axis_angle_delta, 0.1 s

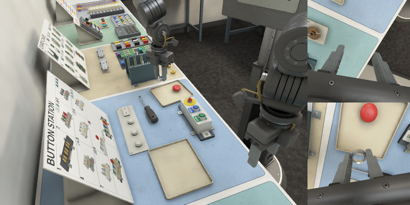R 398 -248 102, 0 0 -100, -29 96 0, 28. L 485 292 172, 0 0 -100, -100 10 0, 56. Base. Camera 862 434 617, -41 -67 -62, -82 57 -8

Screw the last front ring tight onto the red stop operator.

right position: 0.0 3.3 0.6; rotation: -0.01 0.01 1.00 30.0; gripper: 1.8
left position: 0.1 0.1 0.0; rotation: -0.82 0.57 -0.07 0.1
base: 0.0 0.0 0.0
